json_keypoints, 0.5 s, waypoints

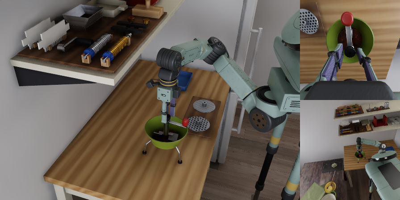R 640 75 191, 0 0 -100, 35 94 0, 39. Base. Camera 638 1049 945, 6 -82 -57, -100 -7 0
{"arm": {"points": [639.7, 75.0, 311.5, 629.4, 47.4, 191.5, 650.0, 102.6, 191.5]}, "base": [0.0, 0.0, 0.000]}

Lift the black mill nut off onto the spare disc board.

{"arm": {"points": [639.6, 75.1, 311.6, 610.8, 69.3, 191.6, 668.6, 80.9, 191.7]}}
